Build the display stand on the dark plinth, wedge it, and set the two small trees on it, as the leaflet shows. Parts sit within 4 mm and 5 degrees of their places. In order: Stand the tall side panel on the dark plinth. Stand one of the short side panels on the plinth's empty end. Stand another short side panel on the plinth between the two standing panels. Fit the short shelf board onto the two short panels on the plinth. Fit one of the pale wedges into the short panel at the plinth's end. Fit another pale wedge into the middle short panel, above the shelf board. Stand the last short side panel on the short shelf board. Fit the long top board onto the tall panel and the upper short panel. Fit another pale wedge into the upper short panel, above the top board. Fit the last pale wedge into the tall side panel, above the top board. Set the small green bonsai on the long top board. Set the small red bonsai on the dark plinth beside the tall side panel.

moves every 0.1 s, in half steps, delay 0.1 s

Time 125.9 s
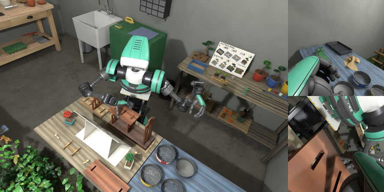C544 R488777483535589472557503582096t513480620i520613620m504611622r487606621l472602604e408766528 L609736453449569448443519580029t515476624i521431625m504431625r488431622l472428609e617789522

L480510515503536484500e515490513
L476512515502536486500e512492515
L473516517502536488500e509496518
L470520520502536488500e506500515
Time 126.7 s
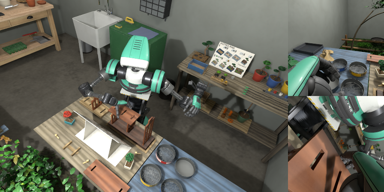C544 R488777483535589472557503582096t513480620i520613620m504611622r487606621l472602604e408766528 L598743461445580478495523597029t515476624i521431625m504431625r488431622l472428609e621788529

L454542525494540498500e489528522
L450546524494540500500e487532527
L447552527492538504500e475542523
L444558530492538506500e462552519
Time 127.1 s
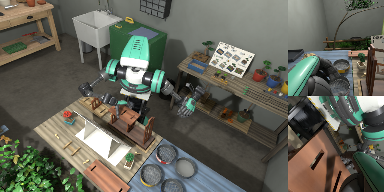C544 R488777483535589472557503582096t513480620i520613620m504611622r487606621l472602604e408766528 L589751467442581490522527594029t515476624i521431625m504431625r488431622l472428609e618793533

L440564529491536510500
L434566529489536513500
L429572529486534516500
L427574531486530518500
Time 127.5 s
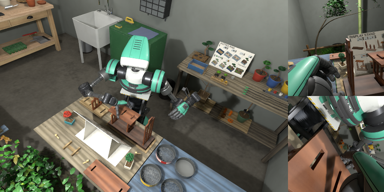C544 R488777483535589472557503582096t513480620i520613620m504611622r487606621l472602604e408766528 L576764473437577500543535584029t515476624i521431625m504431625r488431622l472428609e609805538

L425578530487524521500
L424578527486520523500
L422578525486516525500e416540577
L421578522486512525500e440518598
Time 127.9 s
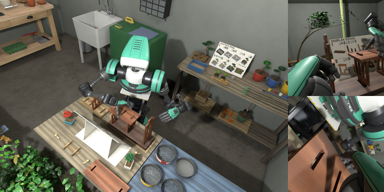C544 R488777483535589472557503582096t513480620i520613620m504611622r487606621l472602604e408766528 L561780479427568505551549570029t515476624i521431625m504431625r488431622l472428609e591818549

L422578520485506527500e463498612
L423576517487500527500e473486607
L427570512489494526500e476482591
L432562507491490522500e478482573
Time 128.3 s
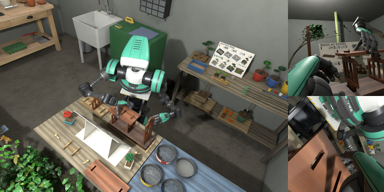C544 R488777483535589472557503582096t513480620i520613620m504611622r487606621l472602604e408766528 L544795483416554503544565562029t515476624i521431625m504431625r488431622l472428609e581819569

L446550505492488516500e484484554
L459536503496490513500e492488537
L477520501497494508500e498492520
hold
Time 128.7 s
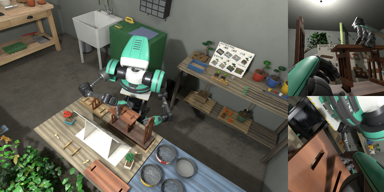C544 R488778483535589472557503582096t513480620i520613620m504611622r487606621l472602604e408766528 L532805484410543494531573561029t515476624i521431625m504431625r488431622l472428609e578816581

hold
hold
R501504498
R499502497
R500502494
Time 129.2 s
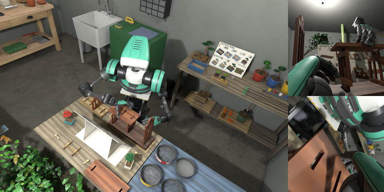C544 R488777483535589472557503582096t513480620i520613620m504611622r487606621l472602604e408766528 L531806484409542493529574560029t515476624i521431625m504431625r488431622l472428609e578815582

R501502492
hold
hold
hold
R499498497
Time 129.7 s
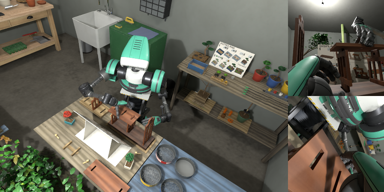C544 R488777483535589472557503582096t514480620i521613620m505611622r487606621l472602604e408766527 L531806484409542493529574560029t515476624i521431625m504431625r488431622l472428609e578816582

R499496497
R501496498
hold
hold
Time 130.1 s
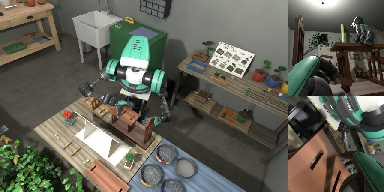C544 R488777482535589472557503582096t514481620i521613620m505611622r487606621l472602604e409766527 L531806484409542493529574560029t515476624i521431625m504431625r488431622l472428609e578816582

hold
R500496500
R501494498
R501494496
R503496497
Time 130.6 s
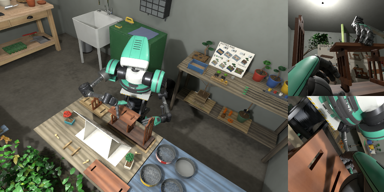C544 R488776482535589472557504582096t514481620i521611620m505609623r487606621l472602604e409765527 L531806484409542493529574560029t515476624i521431625m504431625r488431622l472428609e578816582

R504502495t502506502
R504502495t503500500m500498500
Rt503498499
R501504498m500499500
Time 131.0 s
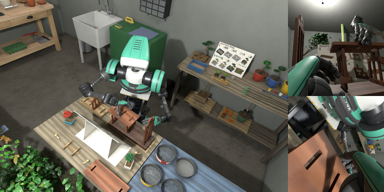C544 R489776481535589472557504582096t514488622i520607622m504604624r488606621l472602604e409765526 L531806484409542493529574560029t515476624i521431625m504431625r488431622l472428609e578816582

Rt500499500
Rt499507502m500499500
hold
hold
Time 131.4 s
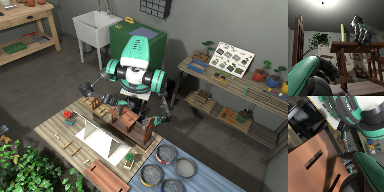C544 R489776481535589472557504582096t514488622i520606622m504603624r488606621l472602604e410765526 L531806484409542493529574560029t515476624i521431625m504431625r488431622l472428609e578816582

Rt501504501
Rt501500500
Rt501498500i500501500m500501500
Rt501497499i500502499r500502500l500501499
Rt501497499i500503499m500503500r500503499l500502498
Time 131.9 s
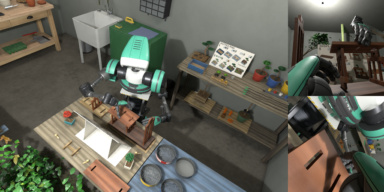C544 R489776481535589472557504582096t513488622i520607622m504604624r488606621l472602604e410765526 L531806484409542493529574560029t515476624i521431625m504431625r488431622l472428609e578816582

Rt500497498i500503498m500503500r500503499l500504498
Rt500494497i500506496m500506499r500506497l500507495
Rt501488493i500514491m500515493r500508495l500511492
Rt505481487i500518488m500515491r500516488l499513489
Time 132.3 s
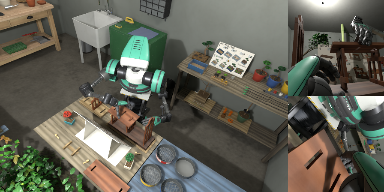C544 R489776481535589472557504582096t513482620i520612619m504609623r488612619l472607600e410765526 L531806484409542493529574560029t515476624i521431625m504431625r488431622l472428609e578816582

Rt501482483m500516488r500513490
Rt501492494i501508495m500509493r500510492l499508492
Rt496497497
Ri501500500
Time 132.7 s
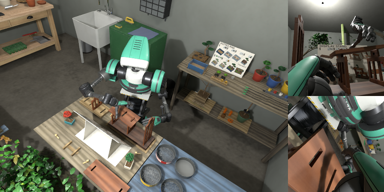C544 R489776481535589472557504582096t516465608i521629608m504627611r488626608l470621588e410765526 L531806484409542493529574560029t515476624i521431625m504431625r488431622l472428609e578816582

Ri500497502
Rt499500499l500501499
R502500501t500500499
hold
R501498503
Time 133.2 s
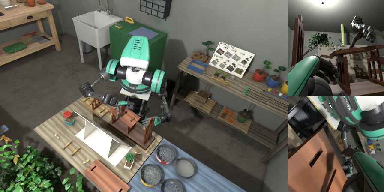C544 R489776481535589472557504582096t515466609i521627610m504627611r488627607l470623586e410765526 L531806484409542493529574560029t515476624i521431625m504431625r488431622l472428609e578816582

R501498503
R501498503
R501500503
R501500503
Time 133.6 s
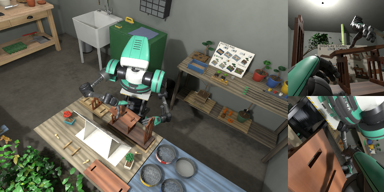C544 R489776481535589472557504582096t515466609i521627610m504627611r488627607l470623586e410765526 L531806484409542493529574560029t515476624i521431625m504431625r488431622l472428609e578816582

R501500503
hold
hold
R502498501
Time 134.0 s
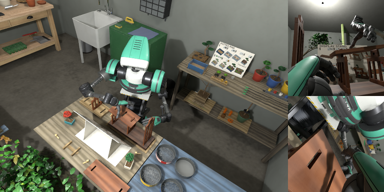C544 R490776482535589472557504582096t515466609i521627610m504627611r488627607l470623586e410765526 L531806484409542493529574560029t515476624i521431625m504431625r488431622l472428609e578816582

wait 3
R500504500503500503500t500503503i500499501m500499501r500497502l501497503
R500508500506502506500t500504503i500498502
R500508500508502509500t500501502m500498502r500499501l500499502
R500508500508502509500t500502501i500498501m500499500r500500501
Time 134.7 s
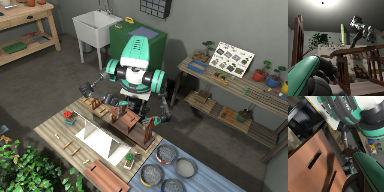C544 R490777482532591474557503582096t515469611i521625611m504626612r488625609l471620589e410765525 L531806484409542493529574560029t515476624i521431625m504431625r488431622l472428609e578816582

R500508500508500509500t500509506i500494503m500496502r500500501
R500510500508500509500t500501500i500499500m500499500
R500508500508502509500t500504502i500497502m500498501l500501499e506488494
R500510500508502509500t500495497i500503499m500501500
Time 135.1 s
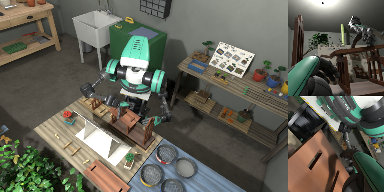C544 R490779482526594479558502582096t515473614i521622613m504624613r488625610l471620590e412764524 L531806484409542493529574560029t515476624i521431625m504431625r488431622l472428609e578816582

R500508500508502509500t499500500i500501500m500500501
R500510500508500509500t500505503i500497501m500498501
R501508498508500509500t500498499i500501499m500501500
R501508498506502508500i500502499
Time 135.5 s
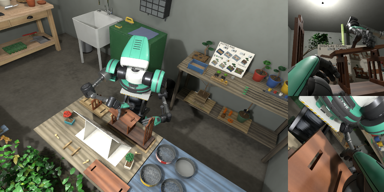C544 R489781482520597484558501581096t515474615i521621613m504623614r488625610l471621589e414762522 L531806484409542493529574560029t515476624i521431625m504431625r488431622l472428609e578815582

R500504500m500502500
R499502502501500503500
hold
hold
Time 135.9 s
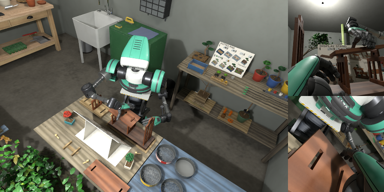C544 R489782482517598486559501581096t515470612i521624612m504625614r488625610l471621589e415762521 L531806484409542493529574560029t515476624i521431625m504431625r488431622l472428609e578815582

Rt500502501i500497502m500496502r500496503l501497503
Rt500504503i500495504m500493504r500494504l501495505
Rt500504503i500495504m500494504r500494504
Ri500495504m500495504r500495504l501496504
Rt500499500i500494504m500495504r500495503l500495504
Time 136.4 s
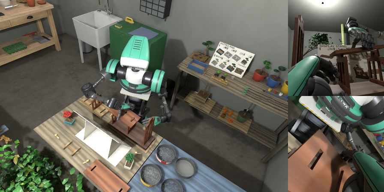C544 R489782482517598486558501581096t515473614i521620615m504619617r488620613l471617593e415762521 L531806484409542493529574560029t515476624i521431625m504431625r488431622l472428609e578815582

Rt500496497i500494503m500495503r500495503l500495504
Ri500496502m500494503r500495503l500495504
Ri500500499m500495503r500496503l500495504
Ri500501500m500495503r500496503l500495503
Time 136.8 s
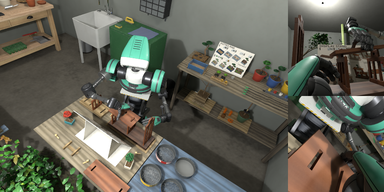C544 R489782482517598486558501581096t515470613i521615619m504613621r488614617l472611598e415762521 L531806484409542493529574560029t515476624i521431625m504431625r488431622l472428609e578815582

Rm499500500r500496502l500497502
Rt500508505i500495503m500497500
Rt500517509i500489504m500494500r500496501
Rt501523510i500486504m500492501r500495501
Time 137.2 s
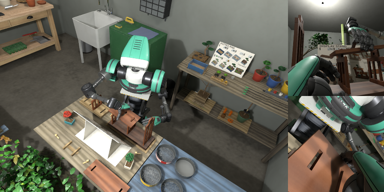C544 R489782482517598486558501581096t515471613i521616619m504612623r488611620l472607601e415762521 L531806484409542493529574560029t515476624i521431625m504431625r488431622l472428609e578815582

Rt501520508m500492501
Rt501522507i500486505m500489503r500495502l500497502
Rt501521506i499486505m500487503
Rr500494502
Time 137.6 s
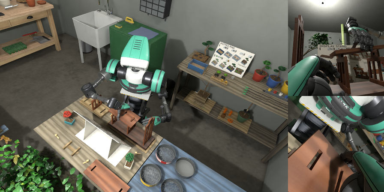C544 R489782482517598486558501581096t515479618i521611620m504610623r488610620l472606601e416762521 L531806484409542493529574560029t515476624i521431625m504431625r488431622l472428609e578815582

Rt501519505i499483506r500492502
hold
Rt500518504
Rt500514504i500489504
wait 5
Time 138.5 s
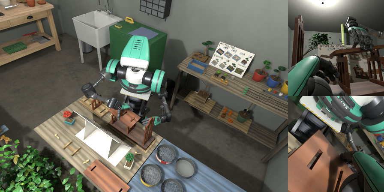C544 R489782482517598486558501582096t515479619i521614620m504611624r488610620l472604603e416761521 L531806484409542493529574560029t515476624i521431625m504431625r488431622l472428609e578815582

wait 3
R498502499499502497500
R497500501499502496500
R497498501499502496500
R496496501499502496500
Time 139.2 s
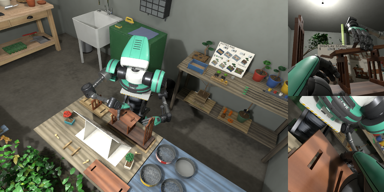C544 R489782482518597486558501582096t515479619i521614620m504611624r488610620l472604603e415762521 L531806484409542493529574560029t515476624i521431625m504431625r488431622l472428609e578815582

R496496501497502495500
R495494503497502495500
R495494503498502493500
R492492504498502493500
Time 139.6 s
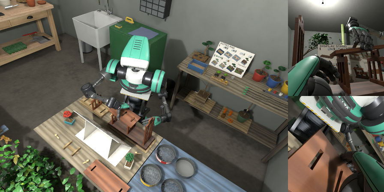C544 R489781482520597485558501581096t514480619i520614620m504611624r488610620l472604603e414762522 L531806484409542493529574560029t515476624i521431625m504431625r488431622l472428609e578815582

R492492504497502495500
R492492504497502495500
R494490504496500494500
R494490504
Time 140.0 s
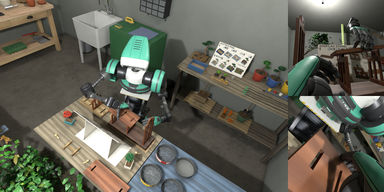C544 R489781482523596483558500581096t515480619i520613620m504611624r487610620l472604603e413763523 L531806484409542493529574560029t515476624i521431625m504431625r488431622l472428609e578815582

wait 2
Rr501495501
hold
Rt500510503i500491504m500489502r501497501
R497496503501502503500t500504501i500497501m500496501r500499501
R499498502504502506500t500499500i500500499m500500499r500501500
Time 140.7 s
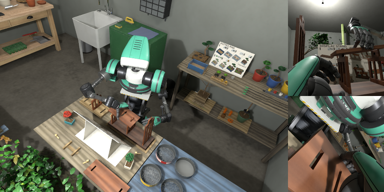C544 R488780482524595483558500582096t515481620i520614620m504611624r487608620l472604603e412763524 L531806484409542493529574561029t515476624i521431625m504431625r488431622l472428609e578815582

R502500501506502508500t500499499i500500499m500501499r500501499l500501499
R502504501505502510500t501498499i500501499m500501499r500502499l500502498
R503504499t501498498i500502499m500502499r500503498l500504498
R503502499t501496497i500505497m500506496r501505497l500507495
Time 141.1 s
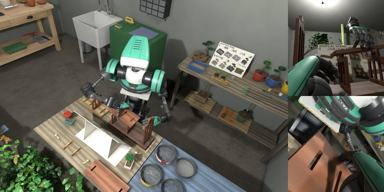C544 R488781482520597486559500581096t515478619i520615619m504613623r487610619l472604602e414762522 L531806484409542493529574560029t515476624i521431625m504431625r488431622l472428609e578815582

R514502490t506490493i500510493m500510492r501509493l499513490
R530504478t499492494i501508494m500510492r501509493l499511491
R541506471t498495496i501504496r500509494l499509492
R544506468i501501499
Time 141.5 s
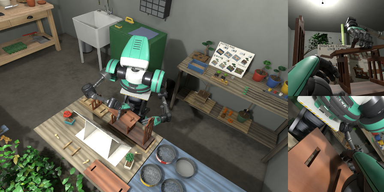C544 R491781480518597486559500581096t518469613i520623613m504622616r487619613l471617593e417762520 L531806484409542493529574560029t515476624i521431625m504431625r488431622l472428609e578815582

R542506470t499501500m500500499e539488477
R542506470e539486479
R536506474
R528508480
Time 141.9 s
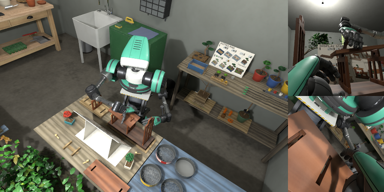C544 R500783474518597486559500581096t515469611i521624612m504624613r487624610l470620589e426760515 L531806484409542493529574560029t515476624i521431625m504431625r488431622l472428609e578816582

R516506489
hold
hold
hold
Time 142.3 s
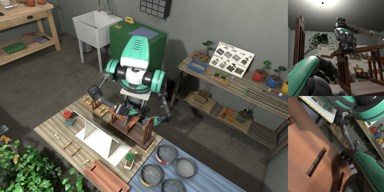C544 R504784471518597486559500581096t515470612i521624612m504624613r487624610l470620589e430760514 L531806484409542493529574560029t515476624i521431625m504431625r488431622l472428609e578816582

hold
Rt500500501i500498502m500498502r500498502l501498502
Rt500503503i500495504m500495504r500495504l501495505
Rt500504503i500495504r500495504
Rt500504502i500494504m500495504r500494504l501495504
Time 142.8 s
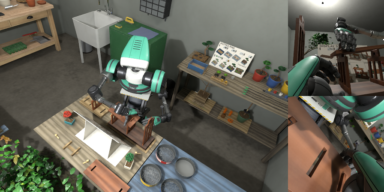C544 R504784471518597486559500581096t515470613i521622614m504622615r487623612l471618591e430760514 L531806484409542493529574560029t515476624i521431625m504431625r488431622l472428609e578816582

Ri500495504m500495504r500494504l500495504
Rt500502501i500495503m500495503r500494504l500495504
Rt500503502i500494503m500494503r500495503l500496503
Rt500504502i500499500m500495503r500495503l500495504
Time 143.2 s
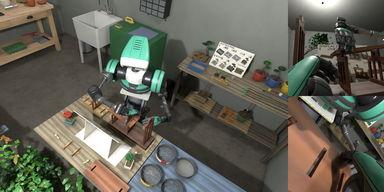C544 R504784471519597486559500581096t515475615i521617618m504616620r487615617l472612597e430760514 L531806484409542493529574560029t515476624i521431625m504431625r488431622l472428609e578816582

Rt500505503m500495503r500495503l500495504
Rt500499500m500496503r500495503l500495503
Rt500503501i500497501m500499500r500498501l500499501
Rt501514505i500492503m500496500r500496501
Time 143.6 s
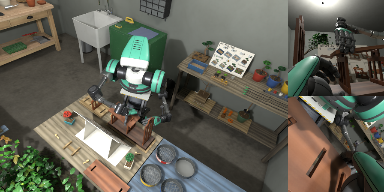C544 R504784471519597486559500581096t515477617i521616618m504612623r487611620l472605602e430760514 L531806484409542493529574560029t515476624i521431625m504431625r488431622l472428609e578816582

Rt501525507i499488504m500494500
Rt501526507i499487505m500491501r500493502
hold
Rm500490502
Rt501523505
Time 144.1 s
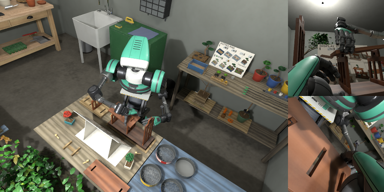C544 R504784471518597486559501581096t515481619i521614619m504612622r487612620l471607601e430759514 L531806484409542493529574560029t515476624i521431625m504431625r488431622l472428609e578816581

hold
hold
Rt501518505i500490504
hold
hold
Rt500518505
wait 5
R500500500
R500496500499500497500
R500494500497498497500
R498492499497498497500
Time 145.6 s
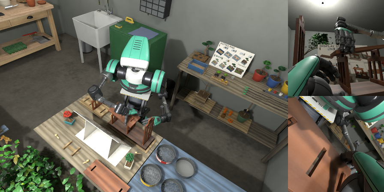C544 R504784471519597485558501581096t515481619i521614619m504612623r487611620l471607601e430759513 L531806484409542493529574560029t515476624i521431625m504431625r488431622l472428609e578816582

R496490501497500497500
R494488500497500495500
R491486501496502494500
R491488503
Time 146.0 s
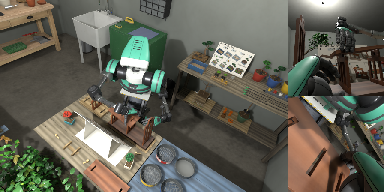C544 R504783471521596484557501582096t516481620i520614619m504612623r487611620l471607601e429760514 L531806484409542493529574560029t515476624i521431625m504431625r488431622l472428609e578816582

R491492501
Rt498517504r501498501
Rr501500500
Rt499516504m500489502
Rt500516504r500501500 L498498499
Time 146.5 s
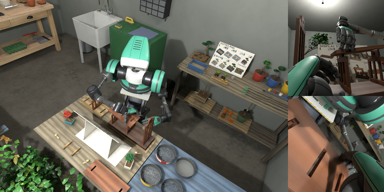C544 R503782471522596482559502581096t514483620i520614619m504613623r487608621l471607601e428760514 L531806484409542493529574560029t515476624i521431625m504431625r488431622l472428609e578816582

Ri500491504 L494488492492494504500e501498503
L491476482485486508500e503496503
L485464474480480510500e503496505
L481458468475476513500e500500500
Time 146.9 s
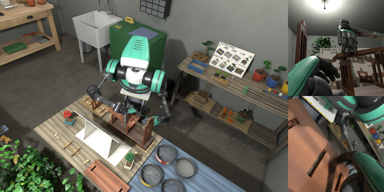C544 R503782471522596482559502581096t514483620i520615619m503613623r487609621l471607601e428760515 L530803481409538485523579557029t515476624i521431625m504431625r488431622l472428609e578815582

L480456466472476514500e497502497
L478458465473476512500e497506491
L472464463480482510500e507508479
L466474463487488506500e519510466
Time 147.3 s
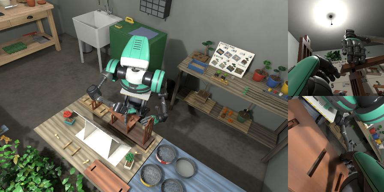C544 R503782471522596482559502581096t514483620i520615619m503613623r487609621l471607601e428760515 L526793473410525464508590544029t515476624i521431625m504431625r488431622l472428609e578816581

L465484465e530508459
L468490470497496501500e532506460
L480494483
L491498495
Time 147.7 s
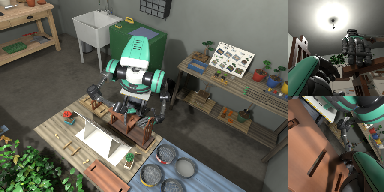C544 R503782471522596482559501581096t513483620i520615619m503613623r487609621l471607601e428760515 L520790466411522460504591540029t515476624i521431625m504431625r488431622l472428609e584817573

hold
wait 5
L497498501
hold
hold
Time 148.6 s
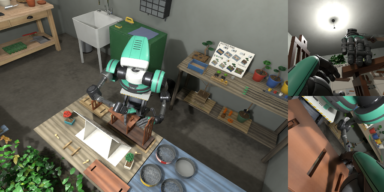C544 R503782471522596482559502581096t513483620i520615619m503613623r487609621l471607601e428760515 L519790465411522459504591540029t515476624i521431625m504431625r488431622l472428609e584818572

L499500502
L497500503
L494500504
L492498506
L494498506
